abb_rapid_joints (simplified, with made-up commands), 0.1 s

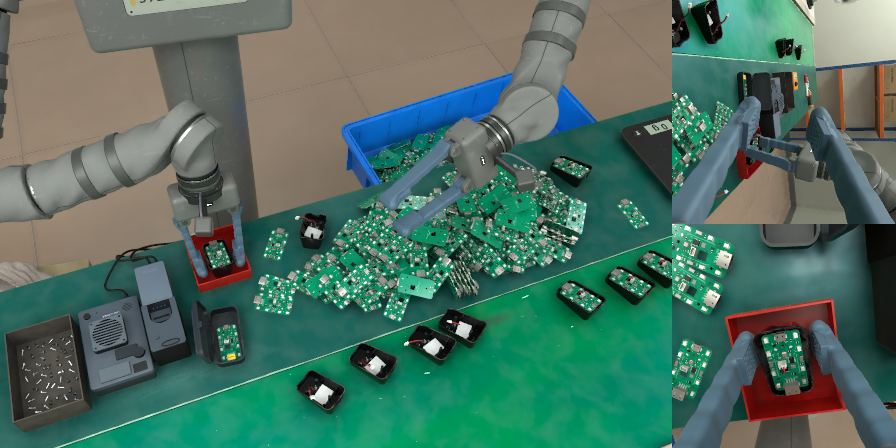R joints 43 24 -80 125 81 -129 -51, 351 -26 26, 24 3 -97, 12 -99 0, 47. L joints 94 85 -128 117 -6 37 -62, 437 241 198, 38 -89 -27, -21 -37 91, 43. Camera 940 1 940, -55 16 -82, 24 97 3
T_ROB_R: MoveAbsJ [43.3,23.7,-80.1,125.3,80.9,-129.1,-51.4], v10, fine, tool0;
T_ROB_R: g_MoveTo 46.8;
T_ROB_L: MoveAbsJ [94.2,85.1,-128.2,116.7,-5.9,36.9,-61.9], v10, fine, tool0;
T_ROB_L: g_MoveTo 43.4;

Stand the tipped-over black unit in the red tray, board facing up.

T_ROB_R: MoveAbsJ [46.5,23.5,-80.2,127.4,86.5,-132.3,-47.2], v150, fine, tool0;
